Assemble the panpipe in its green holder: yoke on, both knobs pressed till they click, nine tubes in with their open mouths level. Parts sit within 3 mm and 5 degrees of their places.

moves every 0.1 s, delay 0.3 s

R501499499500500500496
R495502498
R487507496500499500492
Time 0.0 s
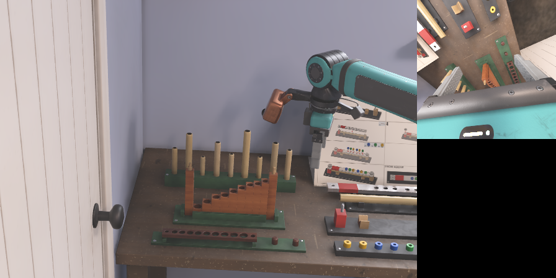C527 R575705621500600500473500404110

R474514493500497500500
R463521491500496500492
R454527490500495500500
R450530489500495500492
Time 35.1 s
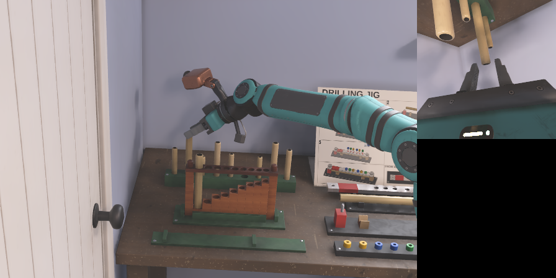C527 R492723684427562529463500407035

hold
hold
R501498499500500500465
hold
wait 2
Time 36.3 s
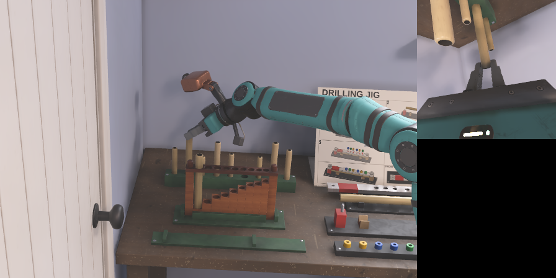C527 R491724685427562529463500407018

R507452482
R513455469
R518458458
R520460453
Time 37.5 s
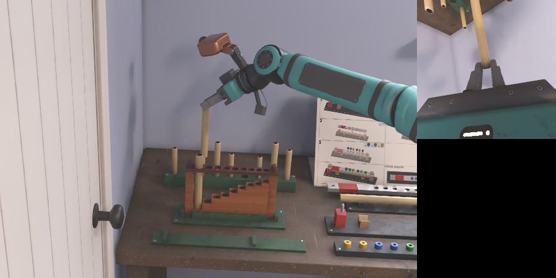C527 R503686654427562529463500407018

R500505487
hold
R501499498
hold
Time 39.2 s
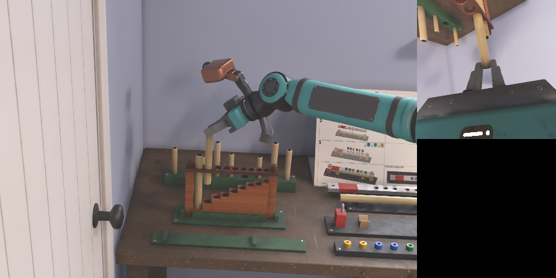C527 R505700639427562529463500407018

R501524499
R501519499
R501516498
R501510498
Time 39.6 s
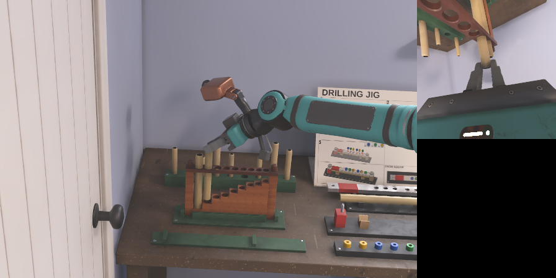C527 R505712639427562529463500407018

hold
hold
hold
R500500499500500500510
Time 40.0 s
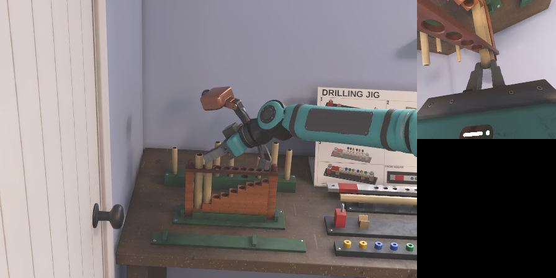C527 R505717639427562529463500407018

R500500499500500500509
hold
R501498499
R502492499
R502483500
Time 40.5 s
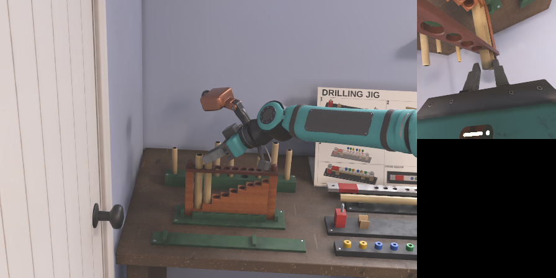C527 R505718639427562529463500407027

R509478505500500499500
R521478515500500498503
R535485526499500498505
R544491533499500498500
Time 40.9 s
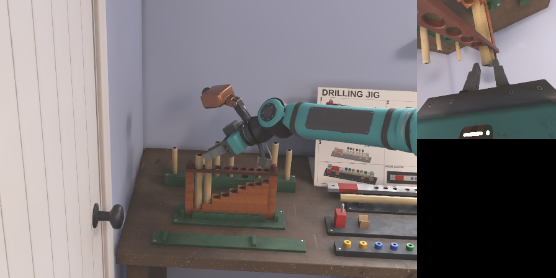C527 R506715639427562529463500407027

R548498537499500497500
R549501537499500497500
R548504537499500497500
R548506536
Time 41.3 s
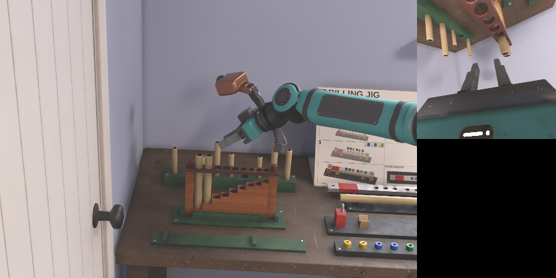C527 R518710648428564528463500407032

R548508536500501498503
R547511537500501499500
R547513537
R546515536
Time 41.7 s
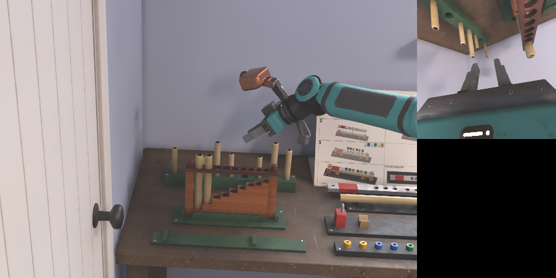C527 R537713664430566527463500407033

R539518532
R525524526
R509527519
R498524511
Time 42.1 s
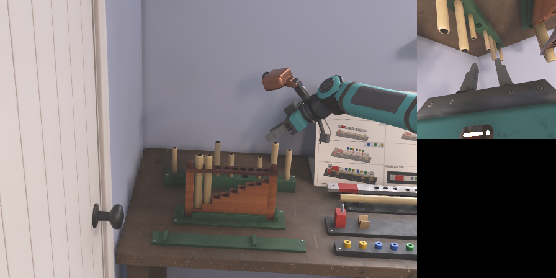C527 R551717675431567528463500407035

R495516504
hold
R499501499
hold
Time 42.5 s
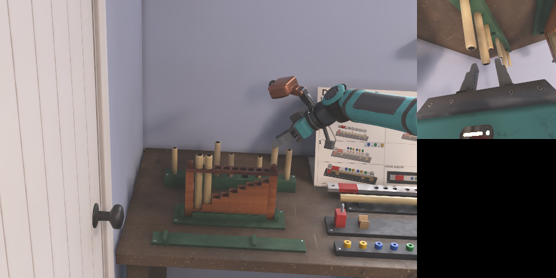C527 R555727682431567528463500407035

hold
R501498499500500500465
hold
hold
hold
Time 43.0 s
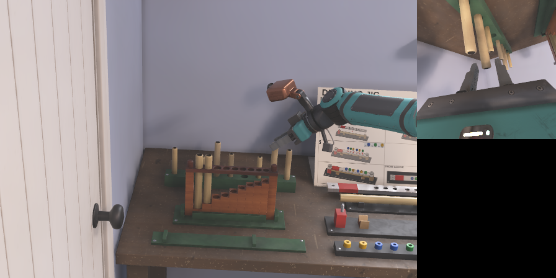C527 R554728682431567528462500407035

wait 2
R500488499
R500476499
R499461498
R496454495
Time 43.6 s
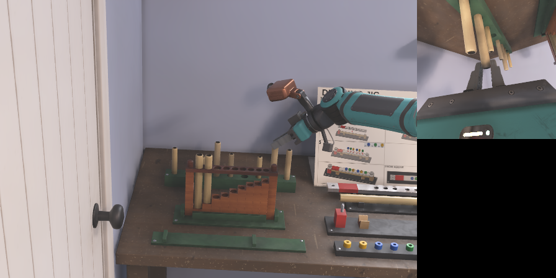C527 R554728682431567528463500407017

R484454486
R471460475
R460466467
R457468464
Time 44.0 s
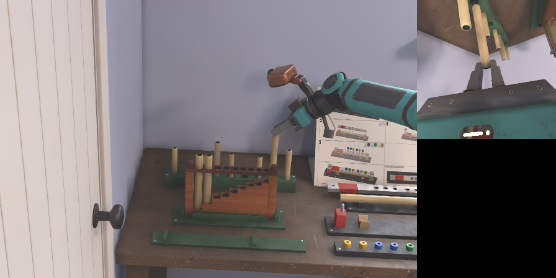C527 R553715682431567528462500407017

R457469463
R457470463
R457470463
R457470463
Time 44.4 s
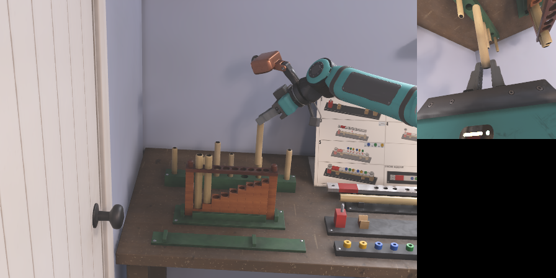C527 R539703671431567528462500407017

R457470462
R458471461
R467477457
R478485455
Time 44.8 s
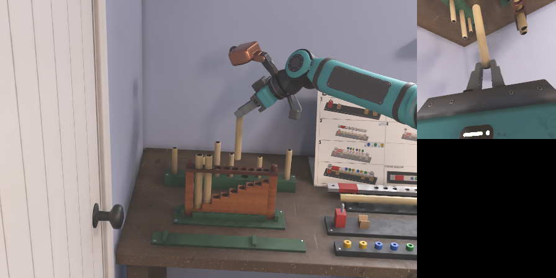C527 R523693658431567528462500407017

R490494462
R497502473
R499506487
hold
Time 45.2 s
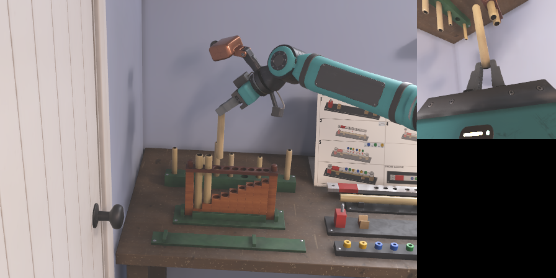C527 R512686643431567528462500407017

R501500498
hold
hold
hold
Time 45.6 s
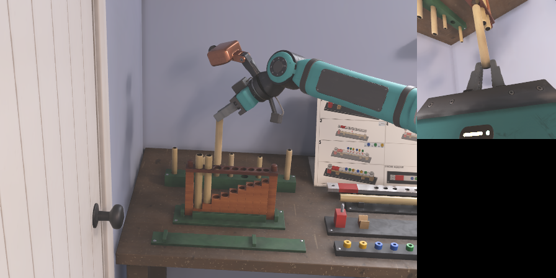C527 R511688639431567528462500407017

hold
R500505499
R500512499
R501521498
R501525498
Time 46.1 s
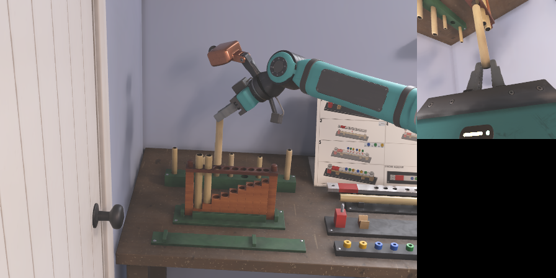C527 R511688639431567528463500407017

R501530498
R501534499
R501537499
R501536499
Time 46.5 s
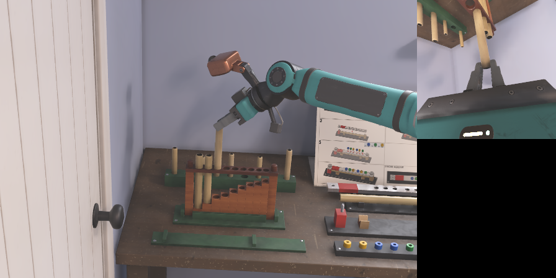C527 R511696639431567528463500407018

R501531498
R501526499
R501521498
R501517499
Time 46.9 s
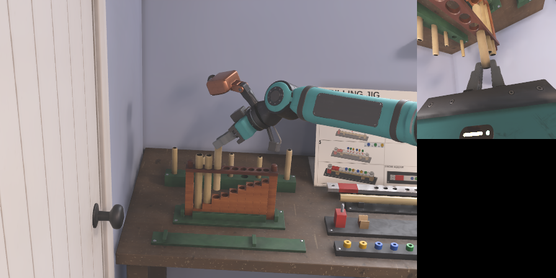C527 R511709639431567528462500407018

R501511499
R501504499
hold
hold
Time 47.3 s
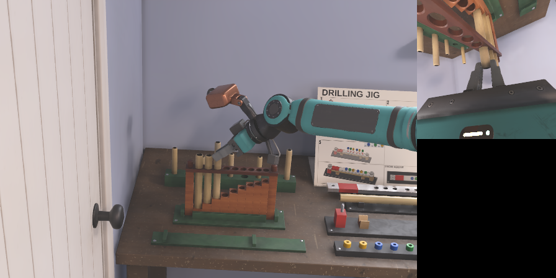C527 R511717639431567528463500407018

R500499499500500500510
R500499499500500500509
hold
hold
R501496498
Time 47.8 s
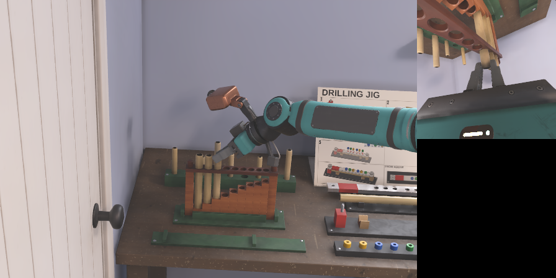C527 R512718639431567528462500407018

R501488499
R502480503500500500503
R503477518501500501500
R504481535501500502506
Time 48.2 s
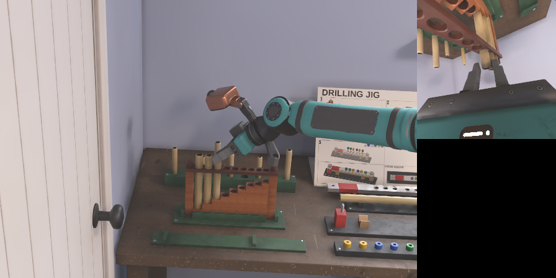C527 R511718639431567528462500407027

R505490551501500503500
R506499558501500503500
R507508560
R508515558
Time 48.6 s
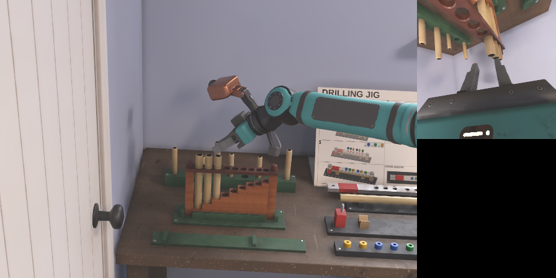C527 R512711644430566528463500407033

R507521556501500501500
R505526551
R500529542
R495531529
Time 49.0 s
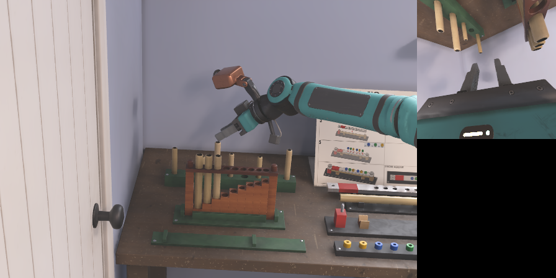C527 R514713665429564528463500407033

R491527516
R491520507
R494511502
hold
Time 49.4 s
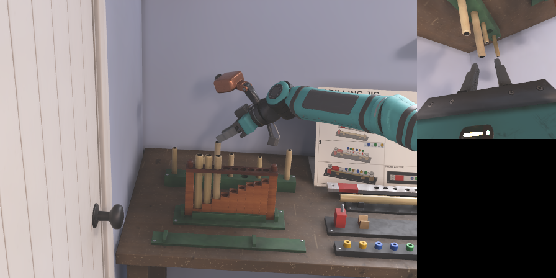C527 R514725682428563528463500407033

hold
hold
R501499499500500500467
hold
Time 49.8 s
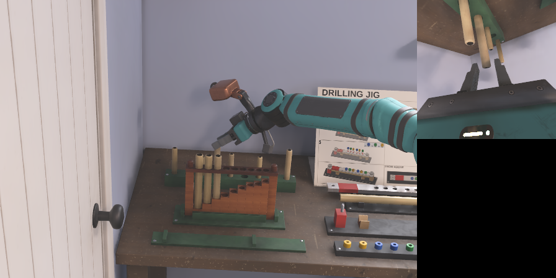C527 R512730684428563529463500407033

hold
hold
hold
hold
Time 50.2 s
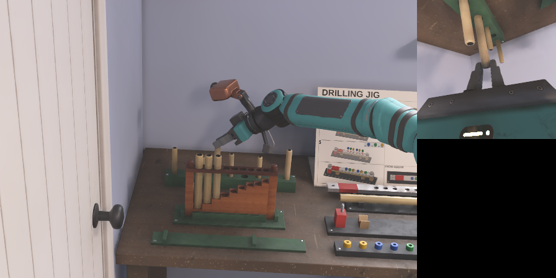C527 R512730684428563529463500407017

R500489499
R500478499
R501463497
R502455494
R503451483
R505453470
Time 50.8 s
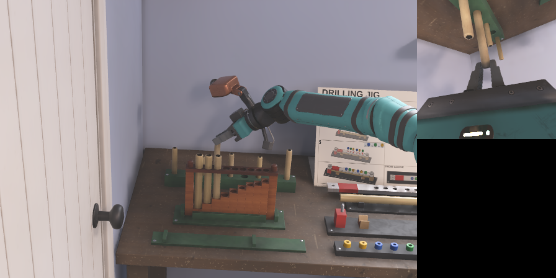C527 R512726684428564529463500407017

R507457458
R509460453
R509461451
R509462450
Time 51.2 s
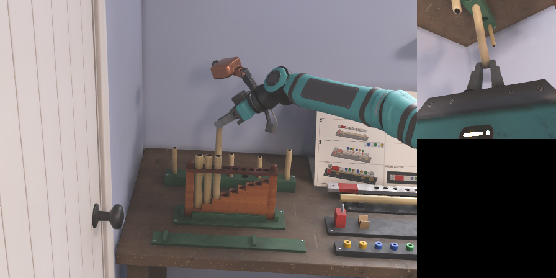C527 R513710677428563529463500407017

R509462450
R508464450
R505472450
R503483451
